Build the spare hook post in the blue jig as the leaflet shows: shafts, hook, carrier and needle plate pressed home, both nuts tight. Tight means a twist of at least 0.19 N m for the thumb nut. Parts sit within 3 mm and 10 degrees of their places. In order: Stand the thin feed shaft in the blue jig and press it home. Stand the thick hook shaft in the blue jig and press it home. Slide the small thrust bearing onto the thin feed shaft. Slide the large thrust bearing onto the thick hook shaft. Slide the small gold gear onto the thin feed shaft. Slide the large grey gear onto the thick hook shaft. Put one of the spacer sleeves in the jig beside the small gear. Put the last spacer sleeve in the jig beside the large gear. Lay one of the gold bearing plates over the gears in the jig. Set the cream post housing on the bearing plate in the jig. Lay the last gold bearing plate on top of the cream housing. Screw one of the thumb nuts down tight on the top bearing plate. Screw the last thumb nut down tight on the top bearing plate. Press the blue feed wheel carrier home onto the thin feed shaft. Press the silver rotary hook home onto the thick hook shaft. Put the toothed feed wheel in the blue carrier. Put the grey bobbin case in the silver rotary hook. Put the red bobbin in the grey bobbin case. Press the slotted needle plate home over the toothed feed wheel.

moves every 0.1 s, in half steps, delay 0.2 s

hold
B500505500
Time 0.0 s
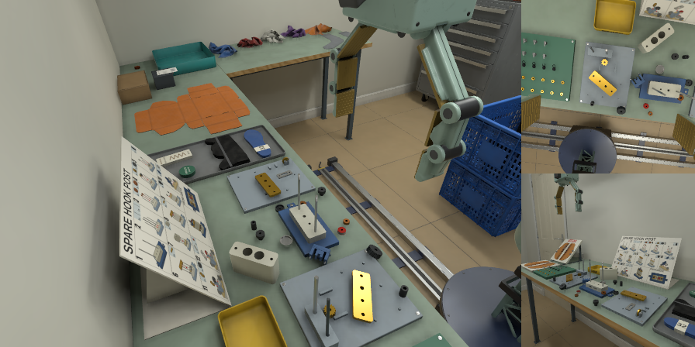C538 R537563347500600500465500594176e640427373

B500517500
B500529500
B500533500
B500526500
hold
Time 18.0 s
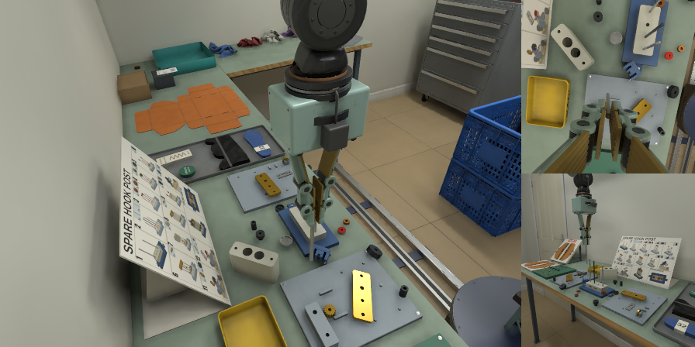C538 R516601358499600499593501536006e612446370

R504450600
R504450600
R503462605
R503482602
R500532576
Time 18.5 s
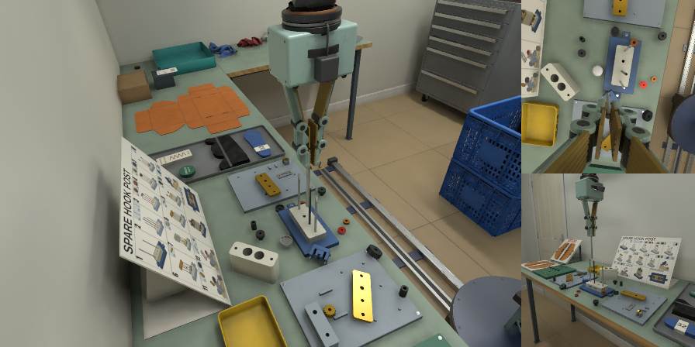C538 R517587385499600499593501536006e618441383

R501580544
R499610521
R500610511503500500500
R500598506
R500582503
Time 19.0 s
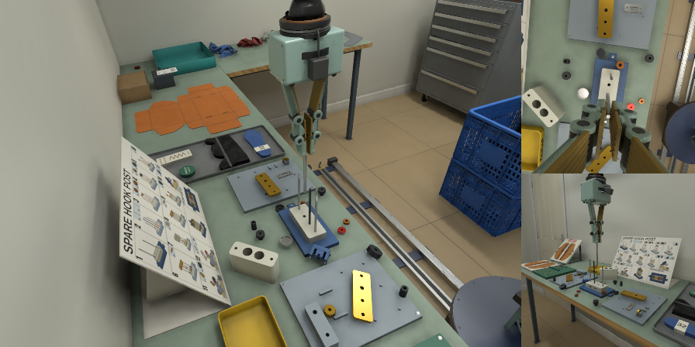C538 R517602400501600500593499536006e609448390

R501556501
R501532501
R500514500
hold
hold
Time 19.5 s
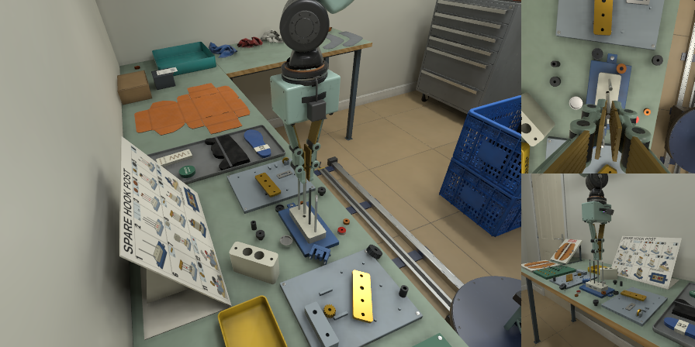C538 R517618401500600500593500536006e603454391

hold
R499504501
R500512503497500500500
R500516503
R499514501
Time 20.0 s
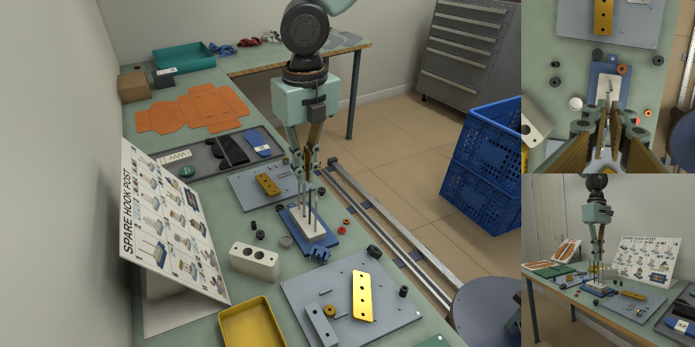C538 R517620401500600500593500536006e602454391

R500518500
R500526500
R500526500
R500520500
R500514500
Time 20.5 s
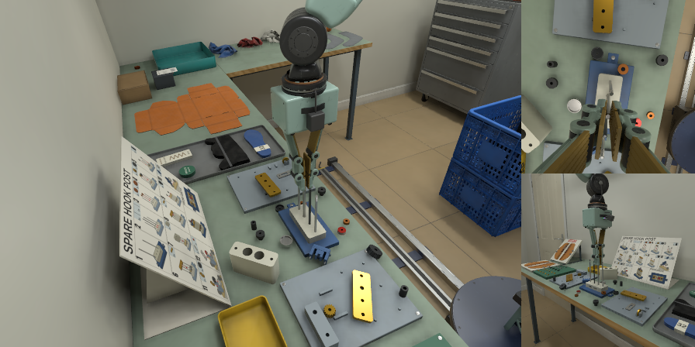C538 R517625401500600499593500536006e599457392

R499512501
R499514501
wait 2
R500508500
R501502499500500500510
R501502499500500500508
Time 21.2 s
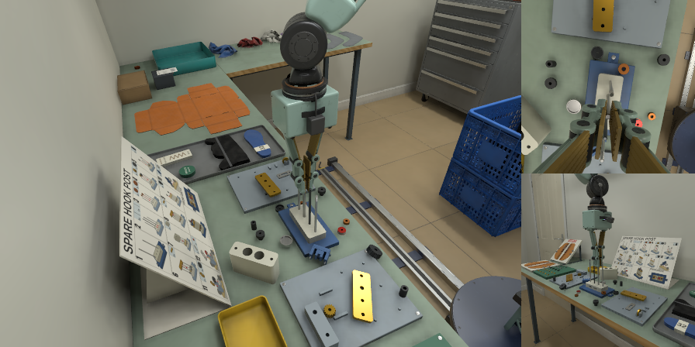C538 R517626401500600499593500536006e599457392

hold
hold
hold
hold
hold
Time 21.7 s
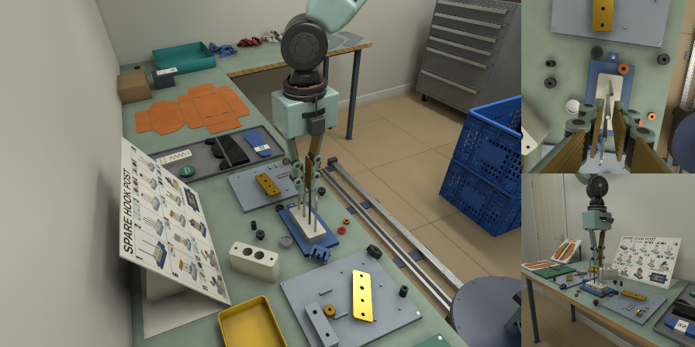C538 R517626401500600499593500536015e599457392

hold
R500490500
R500480500
R500468500
R500464500
R500470500
R501482499503500500500
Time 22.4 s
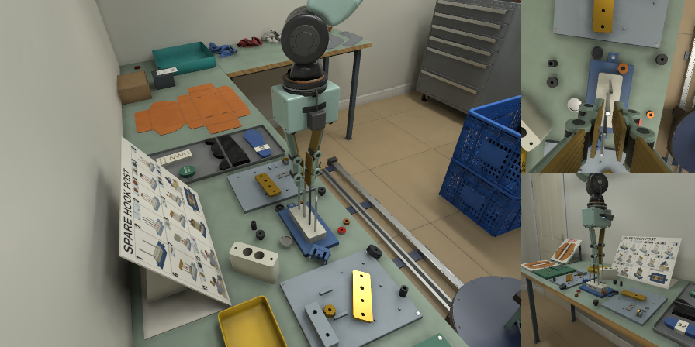C538 R517621401500600499593500536015e602454391

hold
hold
hold
R500500500500500500486
hold
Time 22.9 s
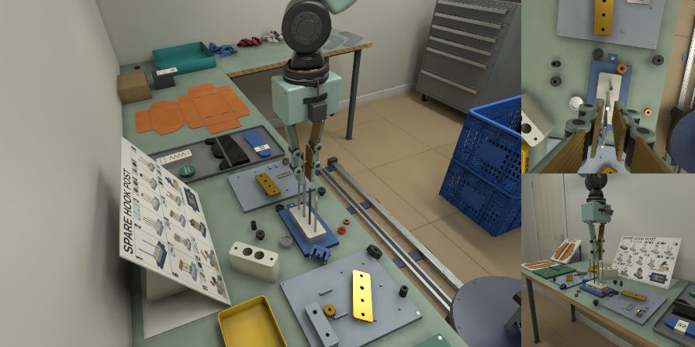C538 R517618401500600500593500536015e603453391

hold
hold
R500502500
R500508500
R500514500
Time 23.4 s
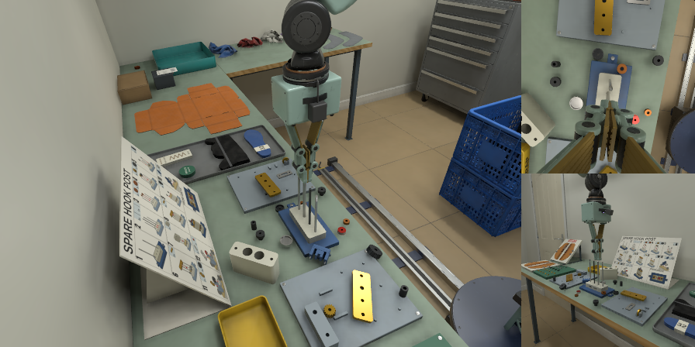C538 R517618401500600500593500536000e603453391

R500520500
R500520500
R500524500
R500528500
hold
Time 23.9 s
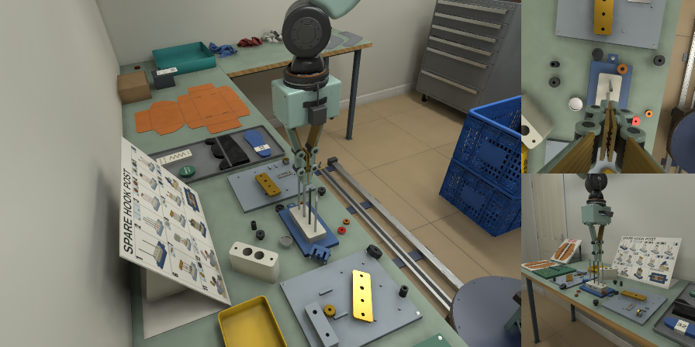C538 R517620401499600500593500536000e602454391

hold
R500520500
R500508500
R501484499
R507462499499500499526
R538456501
R566476504500500500500
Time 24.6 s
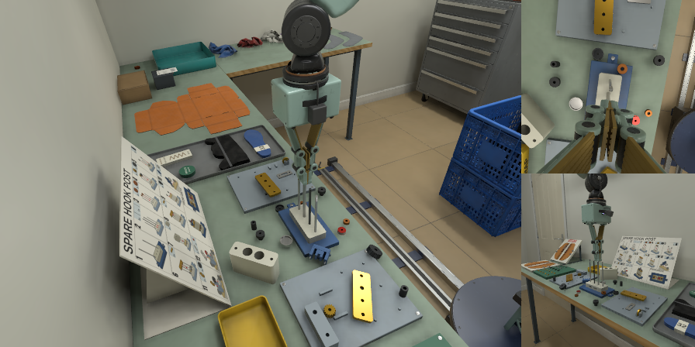C538 R518617400500600500593500536000e604452391

R575522504
R565560503
R552588504
R548592503
R545592503
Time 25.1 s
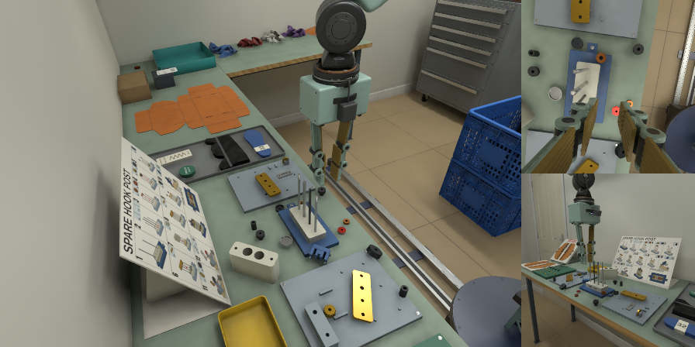C538 R534624401499600500593501536032e609449392

R541590501
R538576501
R530560501
R521540501
R513524501
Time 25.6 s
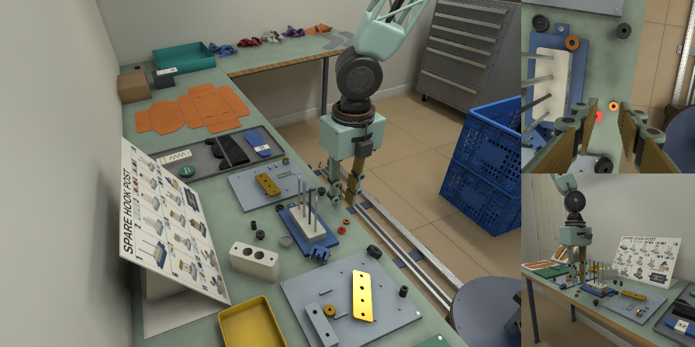C538 R544646402500600500593500536032e599457394

R506510500
R501504499
hold
hold
R500514500
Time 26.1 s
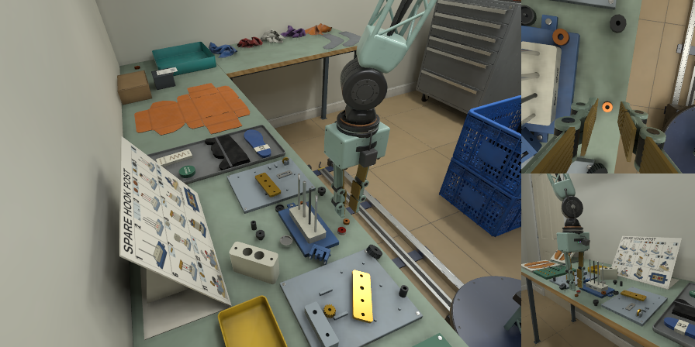C538 R546649402500600500593500536032e598459395

R500528500
R499538501
R499536501
R500530500
R500520500
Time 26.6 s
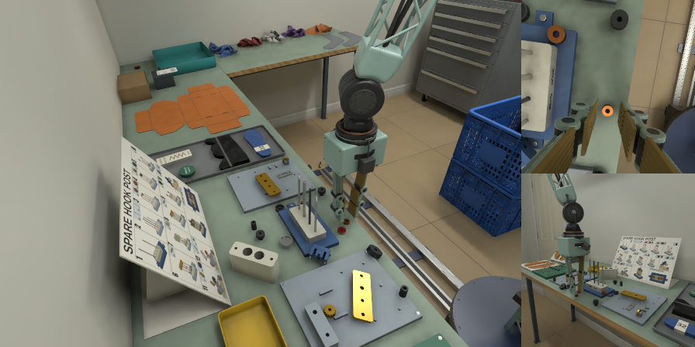C538 R546656402500600500593500536032e593464395

R500508500
hold
hold
R503498500500500500479
hold
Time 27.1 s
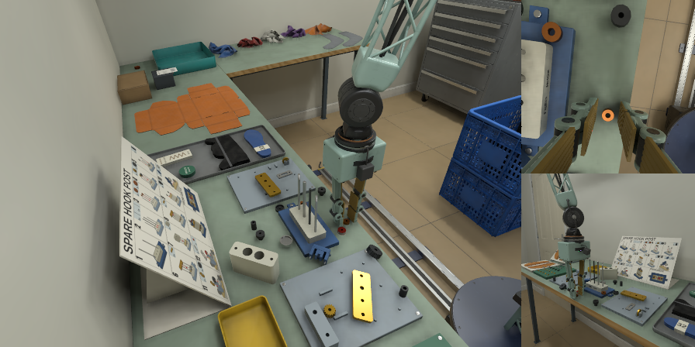C538 R546659402500600500593500536032e591465396

R500500500
hold
hold
hold
R500488500500500500494
R497472500
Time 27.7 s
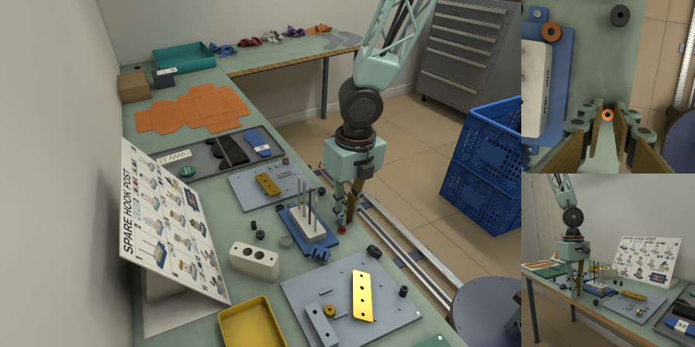C538 R546659402500600500593500536016e591465396

R487448496
R475430492
R465414490
R456406490
R453406490
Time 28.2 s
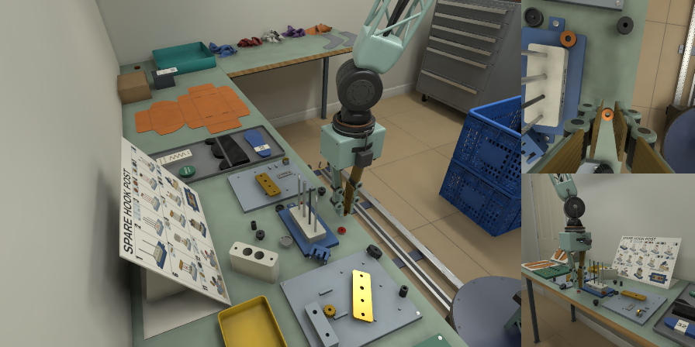C538 R541644401500600500593500536016e599457393

R453406487
R452408486
R450416487
R445442487
R443472486
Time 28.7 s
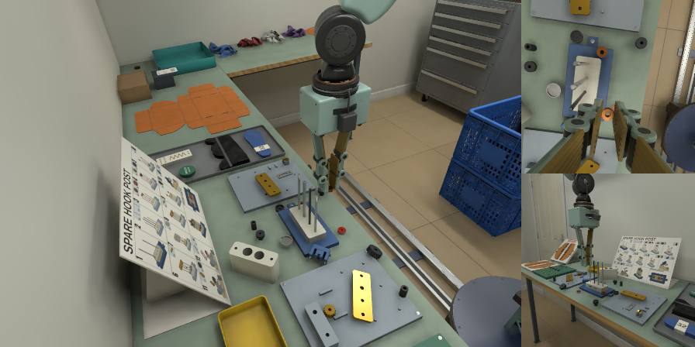C538 R529619397500600500593500536016e609448389

R455498489
R473508493
R487508496
hold
hold
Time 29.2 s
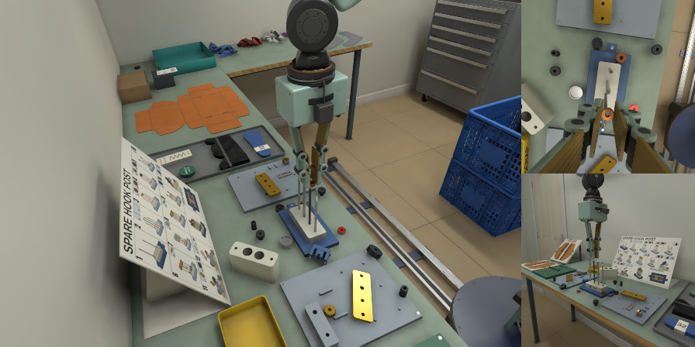C538 R519616395501600500593499536016e605451388

hold
R500506500
R500512500
R500516500
R500518500
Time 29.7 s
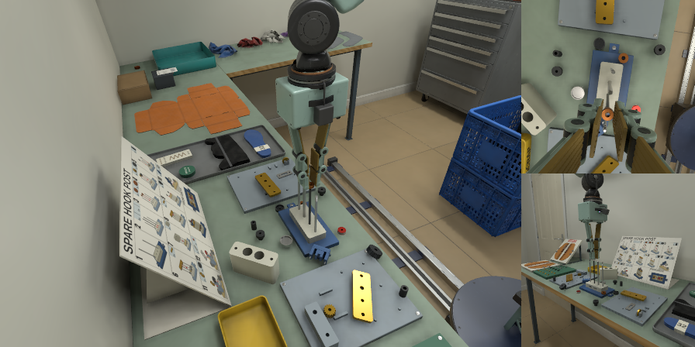C538 R519618395500600500593500536016e604452388

R500532500
R500546500
R500556500
R500558500
R500560500
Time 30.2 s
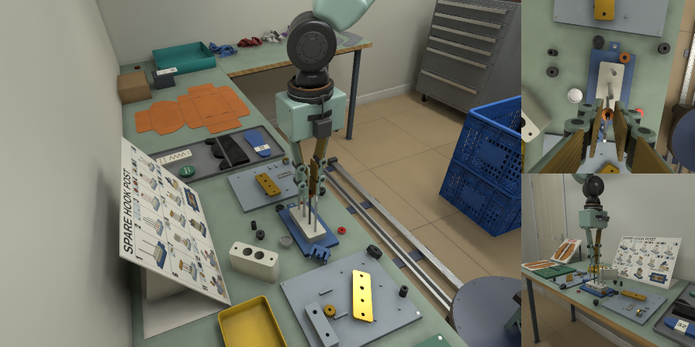C538 R519627395501600500593499536016e599457388

R500558500
R500558500
R500556500
R500550500
R500538500
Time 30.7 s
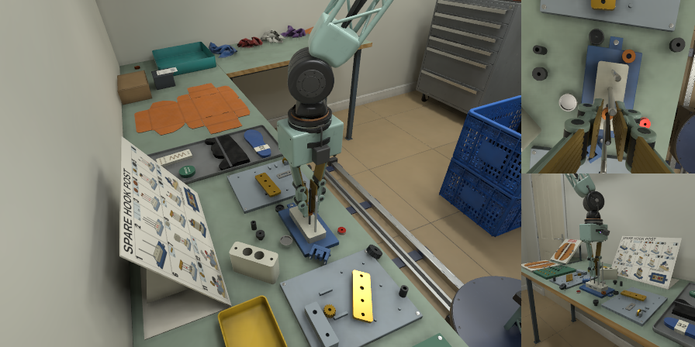C538 R519643395501600500593499536016e591465389

R501526499
R500516500
R500506500
hold
hold
